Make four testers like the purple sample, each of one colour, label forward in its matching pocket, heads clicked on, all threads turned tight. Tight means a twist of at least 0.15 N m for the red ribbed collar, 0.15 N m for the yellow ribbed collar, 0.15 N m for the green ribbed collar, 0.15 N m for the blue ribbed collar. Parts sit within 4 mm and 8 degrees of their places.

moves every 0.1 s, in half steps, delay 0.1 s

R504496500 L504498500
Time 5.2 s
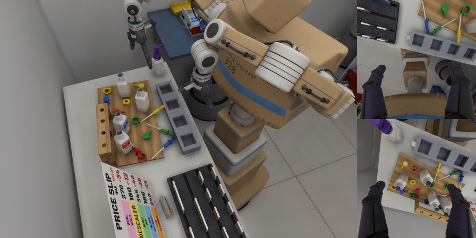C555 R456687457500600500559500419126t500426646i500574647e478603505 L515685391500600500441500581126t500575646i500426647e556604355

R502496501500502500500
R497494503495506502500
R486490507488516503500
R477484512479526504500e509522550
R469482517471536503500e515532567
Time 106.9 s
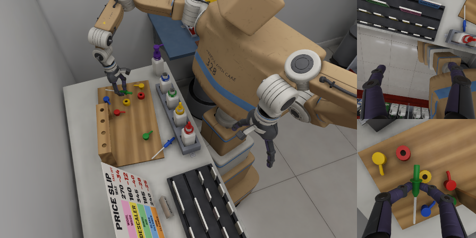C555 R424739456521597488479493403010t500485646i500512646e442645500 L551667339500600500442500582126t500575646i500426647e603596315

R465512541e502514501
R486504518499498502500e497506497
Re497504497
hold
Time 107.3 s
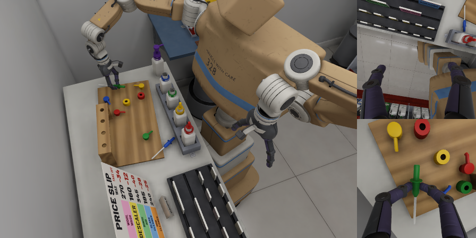C555 R417742464521597486482490402010t500485646i500512646e442647501 L551667339500600500442500582126t500575646i500426647e603596315

hold
hold
hold
R503496497
R504496495
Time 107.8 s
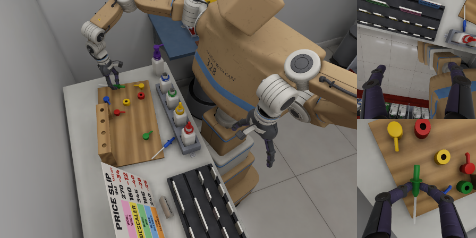C555 R417742464521597487482490402010t500485646i500512646e442647501 L551667339500600500442500582126t500575646i500426647e603596315

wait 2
R503496499
hold
R503502499
R504516502499500502500
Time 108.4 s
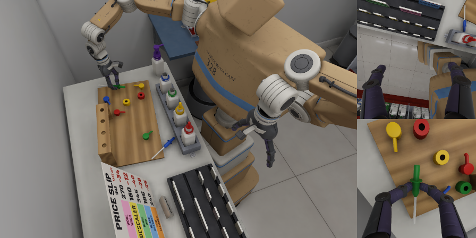C555 R417742463520597487482490402010t500485646i500512646e442647501 L551667339500600500442500582126t500575646i500426647e603596315

R504526502
R504530502
R504524502t500509497i500489496
R504514500t500501500i500499500
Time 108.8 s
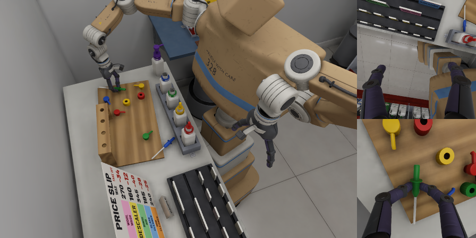C555 R418748463520597486482490402011t500485646i500512646e442650500 L551667339500600500442500582126t500575646i500426647e603596315

R503506499t500498500i500502500
Rt500496500i500504500
Rt500491500i500508499
Rt500490501i500509500
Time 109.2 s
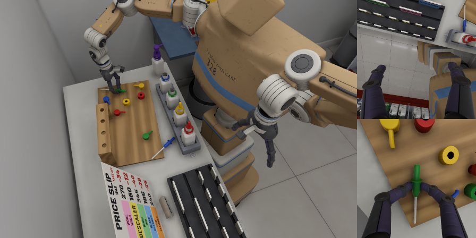C555 R418749463520597486482490402016t500483645i500516646e442651499 L551667339500600500442500582126t500575646i500426647e603596315

Rt500489501i500507500
Rt500490501
R503494503t500491501
R499482506
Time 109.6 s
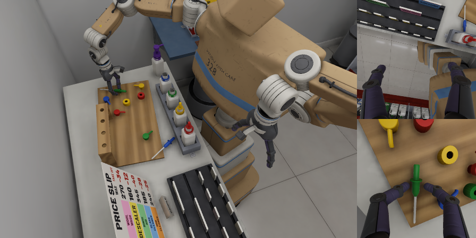C555 R417749463520597486482490402031t500475645i500523646e442651500 L551667339500600500442500582126t500575646i500426647e603596315

R505466504503500508500
R517450501508500521500t500504500
R537448496515500535500t500506500
R556460487522502551500
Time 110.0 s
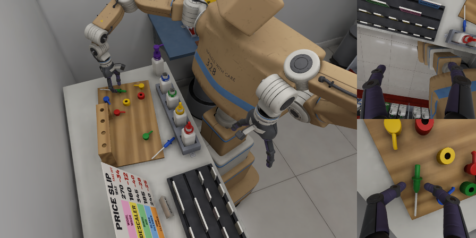C555 R420741464505600493484494402033t500473646i500523646e445646508 L551667339500600500442500582126t500575646i500426647e603596315

R562476483520502554500
R549484482516502544500
R531490489509500525500
R515496496503500512500
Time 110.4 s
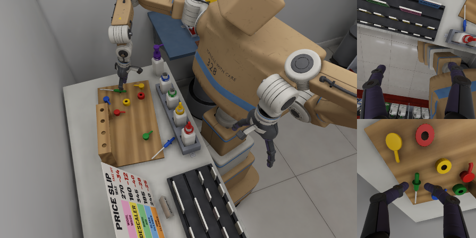C555 R429737461475597504483500401031t500476646i500523646e443644504 L551667339500600500442500582126t500575646i500426647e602596315

hold
hold
hold
hold
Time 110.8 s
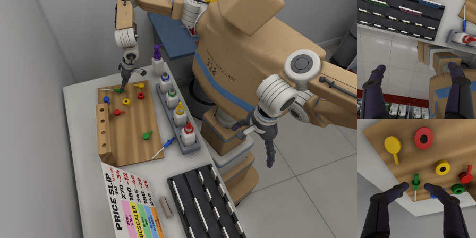C555 R430737461472596504483500401031t500476646i500523646e443645503 L551667339500600500442500582126t500575646i500426647e603596315

R500506500
R496520500t500504500i500496500
R492536503
R489546504t500504500i500496500
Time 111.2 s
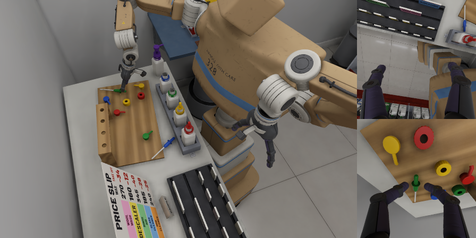C555 R429740461473596505483500401028t500478646i500522646e443647503 L551667339500600500442500582126t500575646i500426647e603596315

R490540502502500501500t500504500i500496500
R495526502t500504500i500496500
R499510502t500504500i500496500
Rt500504500i500496500
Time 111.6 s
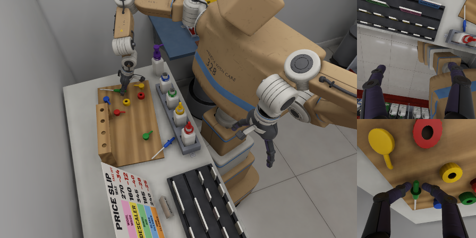C555 R427749461473596506483501401018t500483646i500517646e442651501 L551667339500600500442500582126t500575646i500426647e603596315

R503496499t500504500i500496500
Rt500504500i500496500
Rt500504500i500496500
Rt500502500i500499500
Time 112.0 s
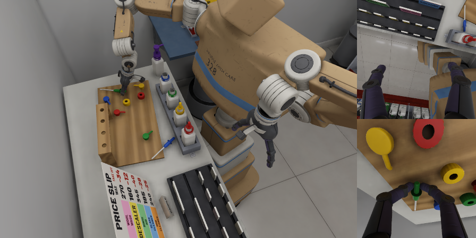C555 R427749461473596506483501401010t500487646i500514646e442651501 L551667339500600500442500582126t500575646i500426647e603596315

Rt500505498i500492497
R502498501t500510495i500484492
R502494501t500514493i500478489
R502480501
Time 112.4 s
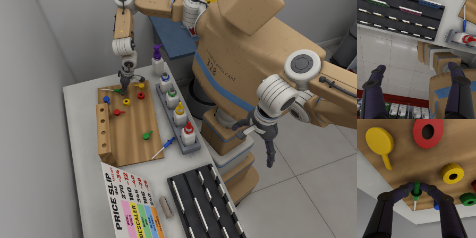C555 R426749461473596505483501401007t500489645i500512646e443651501 L551667339500600500442500582126t500575646i500426647e603596315

R505460498499500497500
R516428494500498485500t500513494
R529402488503496473500e504440502
R542386483505494459500e505414489
